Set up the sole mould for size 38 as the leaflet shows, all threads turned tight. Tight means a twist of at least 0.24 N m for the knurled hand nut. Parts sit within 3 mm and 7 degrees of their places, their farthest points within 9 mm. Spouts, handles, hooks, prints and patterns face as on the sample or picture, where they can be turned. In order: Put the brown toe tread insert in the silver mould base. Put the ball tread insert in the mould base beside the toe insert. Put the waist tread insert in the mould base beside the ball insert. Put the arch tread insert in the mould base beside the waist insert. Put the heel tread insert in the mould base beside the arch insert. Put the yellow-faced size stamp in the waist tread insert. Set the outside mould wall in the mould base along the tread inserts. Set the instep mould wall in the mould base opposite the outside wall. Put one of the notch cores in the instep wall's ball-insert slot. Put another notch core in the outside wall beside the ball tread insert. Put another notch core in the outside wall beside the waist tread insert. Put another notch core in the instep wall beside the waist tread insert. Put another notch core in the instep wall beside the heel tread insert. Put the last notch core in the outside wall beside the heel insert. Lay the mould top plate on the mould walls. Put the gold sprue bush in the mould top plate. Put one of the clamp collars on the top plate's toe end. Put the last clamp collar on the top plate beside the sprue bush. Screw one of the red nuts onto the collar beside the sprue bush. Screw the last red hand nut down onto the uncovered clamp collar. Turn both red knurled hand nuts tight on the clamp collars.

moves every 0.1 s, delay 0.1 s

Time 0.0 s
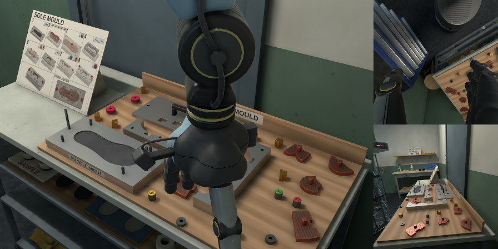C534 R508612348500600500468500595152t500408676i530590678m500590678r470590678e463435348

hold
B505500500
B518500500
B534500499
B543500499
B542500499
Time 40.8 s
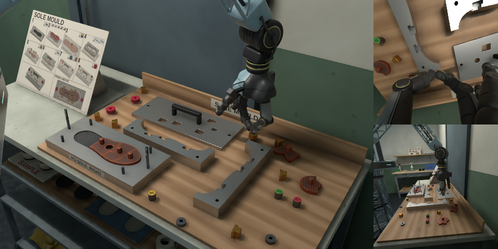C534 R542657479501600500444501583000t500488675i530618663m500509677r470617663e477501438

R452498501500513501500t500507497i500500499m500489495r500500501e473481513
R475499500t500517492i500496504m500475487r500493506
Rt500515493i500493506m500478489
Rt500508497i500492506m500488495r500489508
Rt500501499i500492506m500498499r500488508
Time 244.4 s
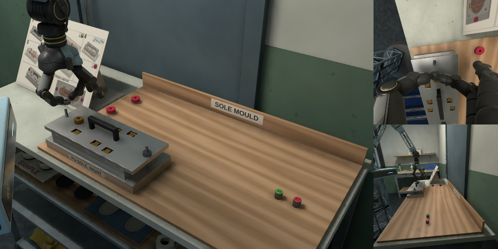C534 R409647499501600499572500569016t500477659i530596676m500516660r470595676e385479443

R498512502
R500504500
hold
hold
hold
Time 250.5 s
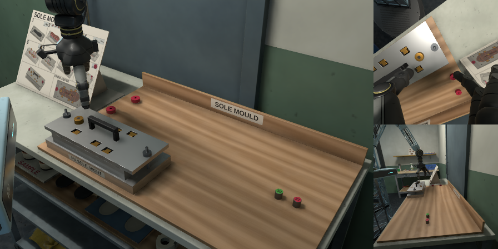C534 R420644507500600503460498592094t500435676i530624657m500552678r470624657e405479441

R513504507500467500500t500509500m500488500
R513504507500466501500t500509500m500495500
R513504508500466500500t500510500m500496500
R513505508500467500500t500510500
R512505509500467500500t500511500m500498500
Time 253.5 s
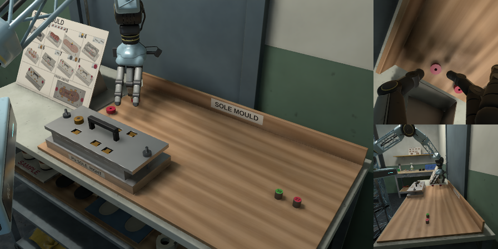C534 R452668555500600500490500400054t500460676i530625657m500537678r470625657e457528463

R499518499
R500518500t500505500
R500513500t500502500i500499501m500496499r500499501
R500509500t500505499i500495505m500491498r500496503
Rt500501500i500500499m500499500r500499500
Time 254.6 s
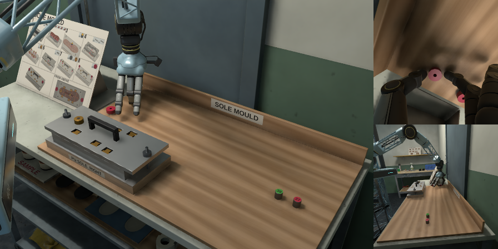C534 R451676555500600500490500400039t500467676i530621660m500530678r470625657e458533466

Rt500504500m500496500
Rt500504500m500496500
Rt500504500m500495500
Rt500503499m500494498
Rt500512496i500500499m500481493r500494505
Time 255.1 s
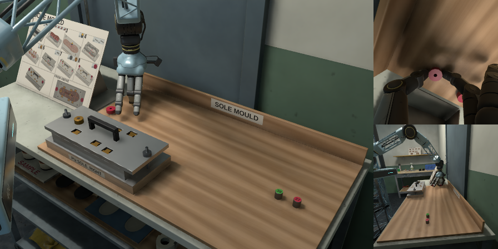C534 R451676555500600500490500400031t500471676i530621660m500525678r470625657e458533466

Rt500520492i500497503m500469486r500493506
Rt500523491i500494505m500467484r500493506
Rt500523491i500494505m500466484r500492506
Ri500493505r500492506
Ri500494504r500492506
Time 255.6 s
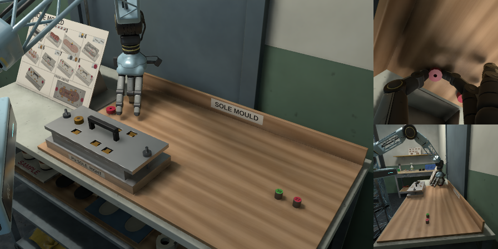C534 R451676555500600500490500400027t500473675i530615666m500523677r470616664e458533466

R500498500i500496503r500492505
R500491499t500522492i500495503r500492505
R500480498
R498468493i500498501r500494503
R495461485i500497501
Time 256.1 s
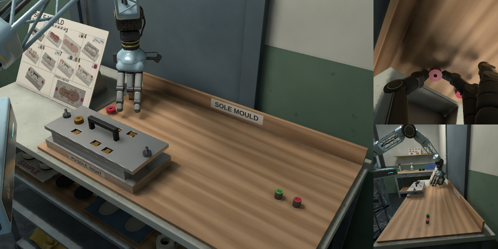C534 R451673555500600500490500400027t500473675i530606672m500523677r470604672e458530465

R490460472i500497502r500496502
R487464459i500496502r500496502
R483472449i500496502r500496502
R480478444i500498501
R475482444i500498501r500497501
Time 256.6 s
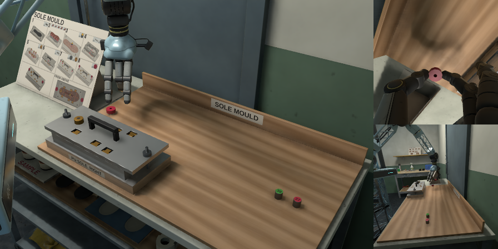C534 R446655539501600501490501400027t500473675i530601674m500523677r470598675e455510451

R469483446499500501500e481462471
R462483451
R456482457
R451483463
R448487469i500498500
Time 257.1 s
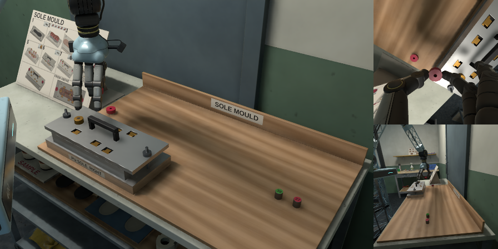C534 R429645513500600501490501400027t500473675i530599675m500523677r470595676e445491436

R450497474499501501500
R456508478i500498501
R472517485i500497501
R486519493
R496514498
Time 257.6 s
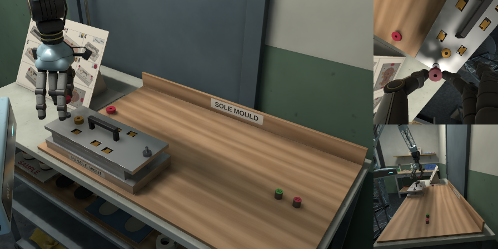C534 R406647501500600501489501401027t500473675i530595676m500523677r470595676e432484435

hold
hold
R500499500
hold
hold
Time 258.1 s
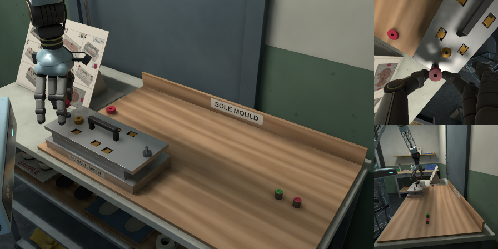C534 R406649500500600500489500401027t500473675i530594676m500523677r470595676e433486438

R500502500499500499500
R500504500498500499500
R500505501
R501503500
R500503500
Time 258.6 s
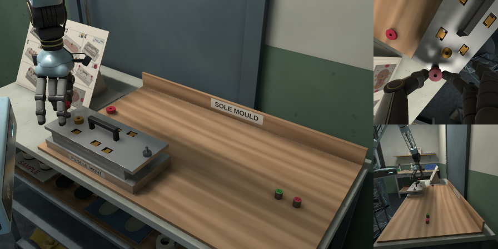C534 R406651501500600498489498401027t500473675i530594676m500523677r470595676e433487440

R500503500
R500504500
R500505499
R500506500
R500506500
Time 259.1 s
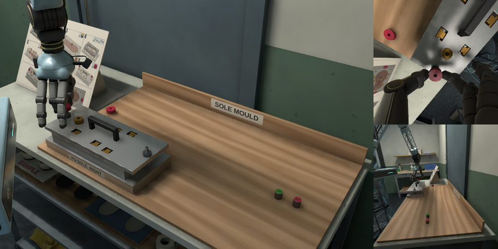C534 R406653500500600498489498401026t500473675i530594676m500523677r470595676e433488441

R500503500
hold
hold
R500500500500512500500e490497501
R500500500500526500500
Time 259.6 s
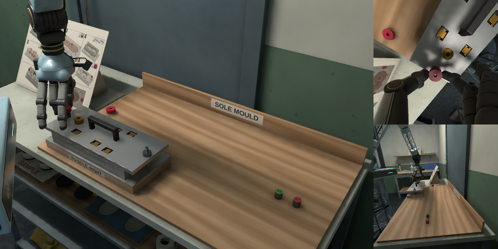C534 R406654500500600498489498401026t500473675i530594676m500523677r470595676e433489443

R500500500500541499500
R500500500500551500500
R500500500500556500500
R500500500500558500500
R500500500500558499500
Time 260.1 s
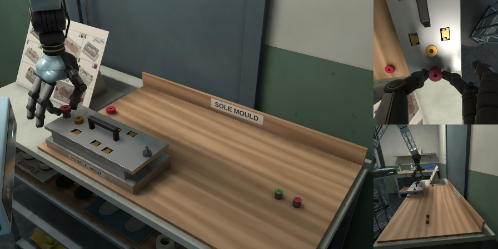C534 R406654501499600499419498441026t500473675i530594676m500523677r470595676e423486444

R500500500500558499500e469494504
R500500500500557499500
R500500500500557499500
R500499501500557499500
R500499501500557499500
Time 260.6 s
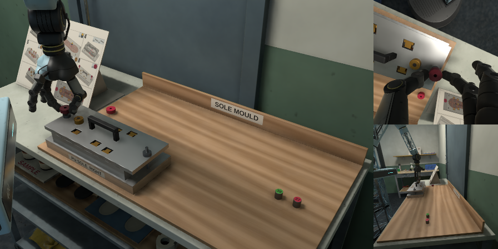C534 R406654501499600500408499539026t500473675i530594676m500523677r470595676e409483445

R500500500500557499500
R500500500500558499500e472499503
R501499500500558500500
R501499500500557500500e472501504
R501500500500557499500
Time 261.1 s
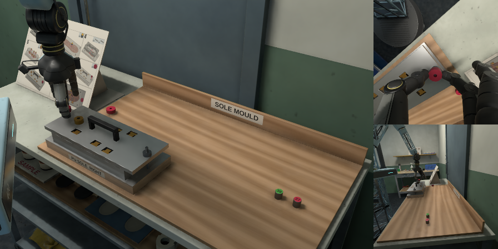C534 R406654501499600501486499599027t500473675i530594676m500523677r470595676e396482447

R500499500500558499500
R500499500500558500500
R501499500500557500500
R501499500500557500500
R500499499500557499500
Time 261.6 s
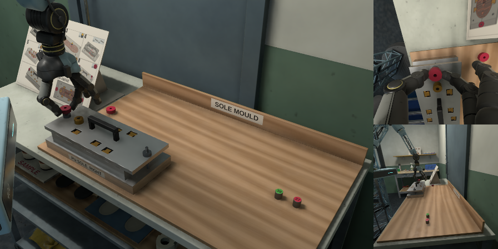C534 R406654501500600501571500570027t500473675i530594676m500522677r470595676e382484449

R500499499500557500500e469507504
R500500499500553500500t500523491m500467485
R500499500500535500500
R500499500500514499500
hold
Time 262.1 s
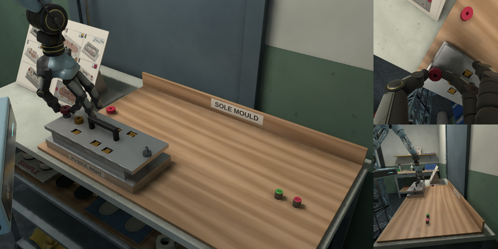C534 R406654501500600501599500485027t500473675i530594676m500523677r470595676e369486451

hold
R501500500500500500500t500518494m500473489
R501500500500502501500t500507498m500489497
R500500500500501501500t500499500m500500501
R500499500500498500500m500501500
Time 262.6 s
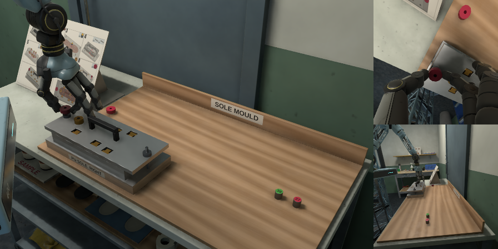C534 R406654501500600501598500483028t500472675i530594676m500523678r470595676e368487451

R500500500500492500500
R500500500500485500500t500500499m500500499
R501500500500469500500t500498500i500502499m500502500r500502499
R500500500500454500500t500496500m500504500
R500500499500445500500t500496500
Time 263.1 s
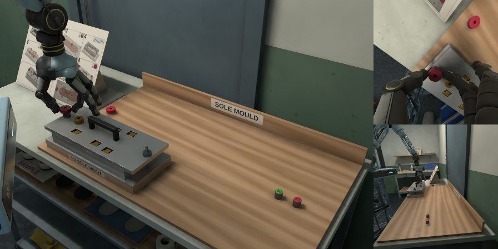C534 R406654501501600501600499506033t500470675i530594676m500526678r470595676e372486450

R500500500500442500500t500498500i500510495m500503500r500510495
R500500500499441500500i500516491m500502500r500517491e526496497
R500500500499441501500i500521487r500516490
R499500500500442501500i500518488m500501500r500516489
R500500500500442501500i500513491m500501500r500513490e525498497
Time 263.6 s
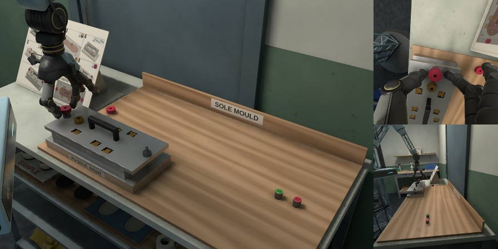C534 R406654501500600500537500593040t500467675i530614665m500530678r470612667e386483449

R500500500500442500500i500507494
R499500500500442500500i500503497r500505496
R500500499500442501500
R500500499500442501500i500502499
R500500500500442500500
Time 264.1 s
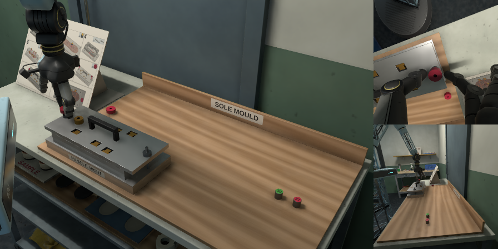C534 R406654501500600500438500579041t500467675i530624657m500531678r470624658e399482447

R499500500500442500500
R500500499500442500500e524502497
R501500498500442501500r500502498
R500500499500442501500
R500500499500442500500
